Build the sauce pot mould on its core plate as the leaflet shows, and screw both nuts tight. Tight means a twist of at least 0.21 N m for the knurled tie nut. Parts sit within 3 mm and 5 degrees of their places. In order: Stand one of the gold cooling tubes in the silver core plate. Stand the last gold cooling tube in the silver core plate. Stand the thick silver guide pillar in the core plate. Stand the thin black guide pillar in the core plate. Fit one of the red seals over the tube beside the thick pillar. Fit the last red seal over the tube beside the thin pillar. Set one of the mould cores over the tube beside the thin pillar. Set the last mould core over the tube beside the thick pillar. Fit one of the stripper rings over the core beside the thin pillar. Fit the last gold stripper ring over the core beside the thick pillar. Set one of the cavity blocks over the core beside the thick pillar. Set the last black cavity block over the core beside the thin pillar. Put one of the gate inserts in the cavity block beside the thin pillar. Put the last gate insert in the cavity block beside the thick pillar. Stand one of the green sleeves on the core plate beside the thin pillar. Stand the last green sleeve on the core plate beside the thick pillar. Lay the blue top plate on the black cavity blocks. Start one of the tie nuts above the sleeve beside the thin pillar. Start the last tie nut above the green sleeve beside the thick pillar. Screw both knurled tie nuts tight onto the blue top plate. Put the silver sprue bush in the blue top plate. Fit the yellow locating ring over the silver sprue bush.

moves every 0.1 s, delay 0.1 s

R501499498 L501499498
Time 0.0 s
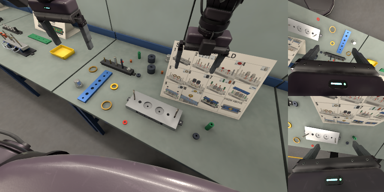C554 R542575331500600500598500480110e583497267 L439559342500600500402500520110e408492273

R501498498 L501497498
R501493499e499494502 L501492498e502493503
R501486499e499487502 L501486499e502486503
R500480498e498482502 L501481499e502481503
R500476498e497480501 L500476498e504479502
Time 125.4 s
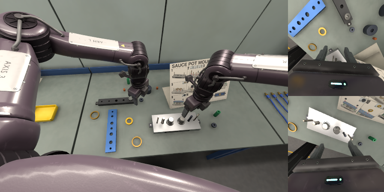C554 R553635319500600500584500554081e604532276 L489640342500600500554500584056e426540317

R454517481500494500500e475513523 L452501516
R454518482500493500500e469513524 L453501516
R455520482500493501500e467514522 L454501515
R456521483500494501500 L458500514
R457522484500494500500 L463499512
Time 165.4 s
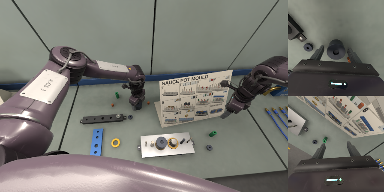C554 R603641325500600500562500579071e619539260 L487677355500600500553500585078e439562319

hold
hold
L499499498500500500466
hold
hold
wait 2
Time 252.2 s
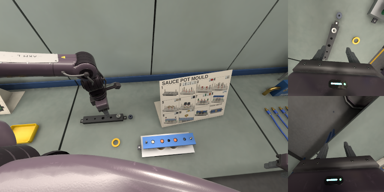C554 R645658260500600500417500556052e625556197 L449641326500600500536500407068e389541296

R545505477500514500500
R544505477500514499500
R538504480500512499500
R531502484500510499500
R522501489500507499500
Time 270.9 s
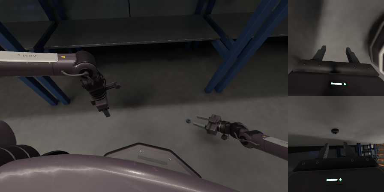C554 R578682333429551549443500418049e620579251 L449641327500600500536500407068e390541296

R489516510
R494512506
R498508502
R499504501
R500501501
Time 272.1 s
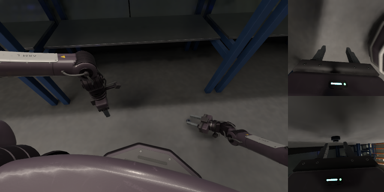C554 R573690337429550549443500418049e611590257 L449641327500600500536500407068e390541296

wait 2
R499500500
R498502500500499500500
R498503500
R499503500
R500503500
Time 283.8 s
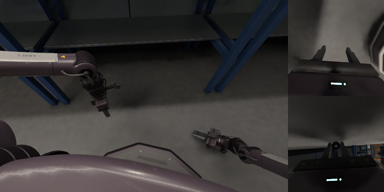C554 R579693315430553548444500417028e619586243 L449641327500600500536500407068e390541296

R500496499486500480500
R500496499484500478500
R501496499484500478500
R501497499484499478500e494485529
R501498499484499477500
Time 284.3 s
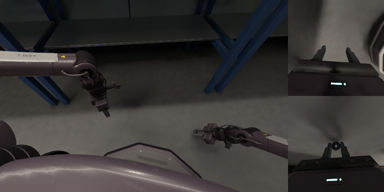C554 R580691315457585530443500418028e623572249 L449641327500600500536500407068e390541296

R500499500484500477500
R500500500484501477500
R501500500484500477500
R500501500484500478500
R500502501484501478500
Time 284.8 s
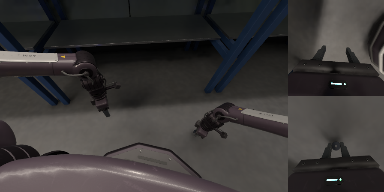C554 R581691314498600501444500417028e612569270 L449641327500600500536500407068e390541296

R499503500484501477500
R498503499486500480500
R498502499489500484500
R498502500492501489500
R497502500496501494500
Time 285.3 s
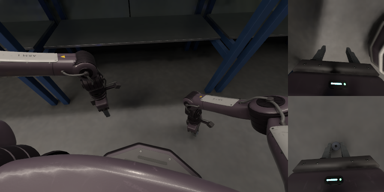C554 R582692314536590476444500417028e584577288 L449641326500600500536500407068e390541296

R498502500499500497500
hold
hold
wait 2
R500500500
R500501500
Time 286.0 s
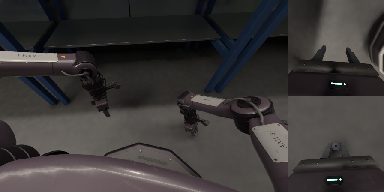C554 R581693314542587472444501417028e577580289 L449641326500600500536500407068e390541296

hold
R500501499
hold
R500500500
R500500500
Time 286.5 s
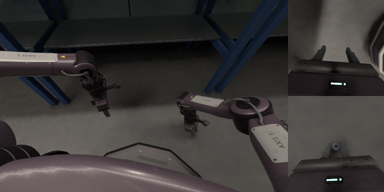C554 R581694314542587472444501417028e577581289 L449641326500600500536500407068e390541296

hold
hold
hold
R500500500500500500518
hold
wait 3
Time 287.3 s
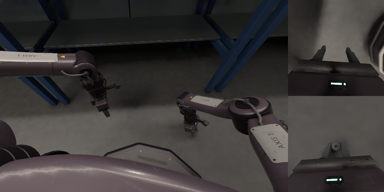C554 R581694314542587472444500417038e577581289 L449641326500600500536500407068e390541296

hold
hold
R500499499501500502500
R500499500502500504500
R500499500504500507500
R500499500507500510500
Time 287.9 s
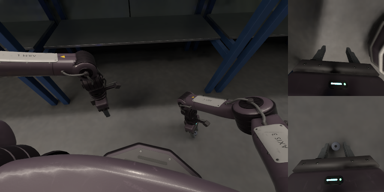C554 R581694314539588473444500417046e579580289 L449641326500600500536500407068e390541296

R500500500510500515500
R499501501513500518500
R499501501513500518500
R499501501511500515500
R499502500508500512500
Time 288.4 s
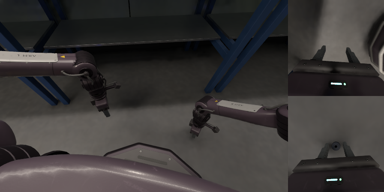C554 R581694314513599491444500417046e602573278 L449641326500600500536500407068e390541296

R499502500505500508500
R500501500503500504500
R500501500501500502500
hold
hold
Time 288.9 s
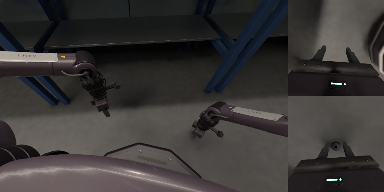C554 R580695314500600500444500417046e609572272 L449641327500600500536500407068e390541296

hold
R500499500500500500472
hold
hold
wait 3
R500498499
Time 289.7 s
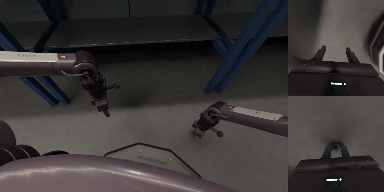C554 R580695315500600500444499417029e609572272 L449641327500600500536500407068e390541296

R500490499
R499480499501501500500
R497469497500503500500
R495461493499506500500
R493454490500511500500e514476488
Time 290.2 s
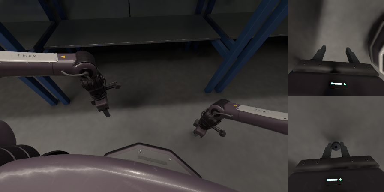C554 R580687314500600500442500418028e613567269 L449641326500600500536500407068e390541296

R491452486500517500500
R489452484499521500500
R488452484499523500500
R488452484500523500500
R489453485500521500500
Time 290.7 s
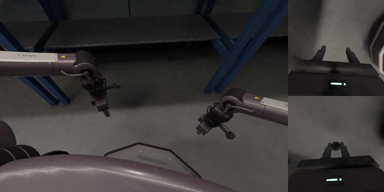C554 R575664307500600500421500438028e621556261 L449641327500600500536500407068e390541296

R492457488499518500500
R494464491499513500500e501481496
R496474495499508500500e500478500
R498483498499505500500e498485502
R500491500e499493501
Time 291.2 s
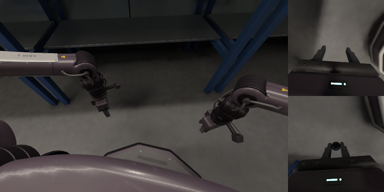C554 R570640300500600500405500468028e623547256 L449641327500600500536500407068e390541296

R500497500e499498501
hold
hold
hold
R500498500e500498500 L500498500e501496502
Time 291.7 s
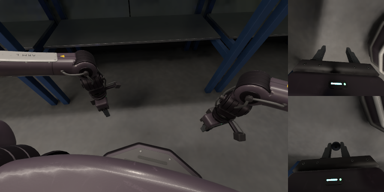C554 R570637300500600500405500470028e623544256 L449640327500600500536500407068e390541296

R500494500e500495500 L500495500e501494502
R500491500e500492500 L500491500e501492501
R500489499e500489500 L500488499e501489501
R500485499e500486500 L500485499e501485501
R500482500e500483500 L500482500e500484501
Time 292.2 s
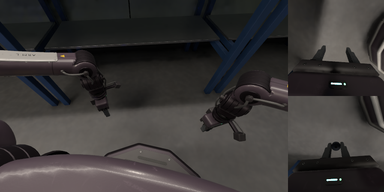C554 R570637300500600500405500470028e623544256 L449640326500600500536500407068e390540296

R500480500e500482500 L500480500e500483501
R500476500e500480500 L499477500e500479500
R500476499e500479500 L500477500e500479500
R500478500e500480500 L500478499e501480501
R500480500e500480501 L500479499e501480501
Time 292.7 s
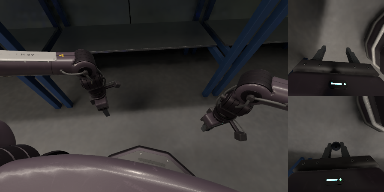C554 R570636300500600500405500470028e623544255 L449639327500600500536500407068e390540295

R500479500e500479501 L500478500e501480501
R500479500e500479500 L500479500e501479501
R500481500e500482500 L500481500e501481501
R500482499e500484500 L500482500e501484501
R500483499e500484501 L500484499e501484501
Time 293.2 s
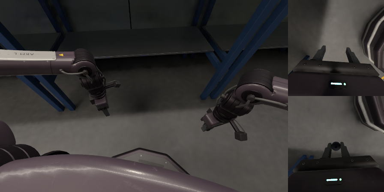C554 R570636300500600500405500470028e623544255 L449639327500600500536500407068e390540295

R500483500e500483501 L500484499e501484501
R500484500e500484501 L500484499e501484501
R500483500e500484501 L500483500e501484501
R500483500e500484501 L500483500e501484501
R500484500e500484501 L500484499e501484501
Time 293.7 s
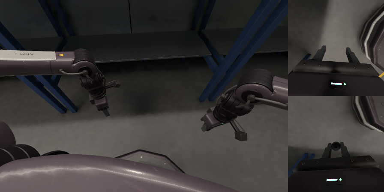C554 R570636300500600500405500470028e623544255 L449639327500600500536500407068e390540295

R500484499e500485501 L500484499e501484501
R500482499e500484501 L500482500e501483501
R500481499e500482501 L500481500e501483501
R500481500e500481501 L500481500e501482501
R500482500e500482501 L500482499e501482501
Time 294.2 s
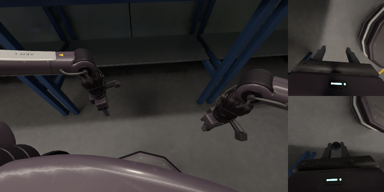C554 R570636300500600500405500470028e623544255 L449639326500600500536500407068e390540295

R500482500e500483501 L500481499e501482501
R500481499e500482501 L500481500e501481501
R500480499e500481501 L500481500e501481501
R499480499e500481501 L500480500e501481501
R500480500e500482501 L500480499e501482501
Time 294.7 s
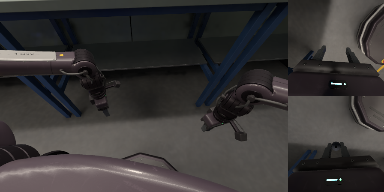C554 R570636300500600500405500470028e623544255 L449639326500600500536500407068e390540295

R500481500e500481501 L500481499e501481501
R500483499e500482501 L500483499e501482501
R500482499e500483501 L500482500e501483501
R500481500e500483501 L500482499e501483501
R500483500e500483501 L500483499e501483501
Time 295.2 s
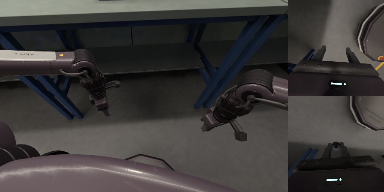C554 R570636300500600500405500470028e623544255 L449639326500600500536500407068e389540295

R500483499e500484501 L500483500e501484501
R500482499e500484501 L500482500e501483501
R500482499e500483501 L500482499e501483501
R500483500e500483501 L500483499e501483502
R500481500e500481501 L499481499e501481502
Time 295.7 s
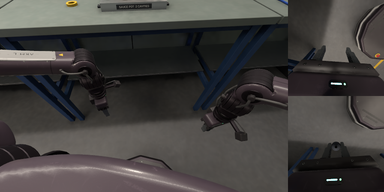C554 R570635300500600500405500470028e623543255 L449639326500600500536500407068e389539295

R500477499e500478501 L500477500e501478501
R499478499e499478501 L500478500e501478501
R500482499e499482501 L500482499e501482501
R500484500e500485501 L500484499e501485502
R500481499e500482501 L500481499e501482502
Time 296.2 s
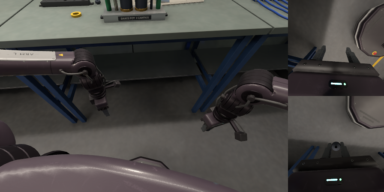C554 R570636300500600500405500470028e623543255 L449639327500600500536500407068e389539295

R500479499e500479501 L500479500e501478502
R500480499e499479501 L500480499e502478502
R500482499e499482501 L500482499e502481502
R500484500e499484502 L500485500e501484502
R500488500e499486502 L499488500e502486503
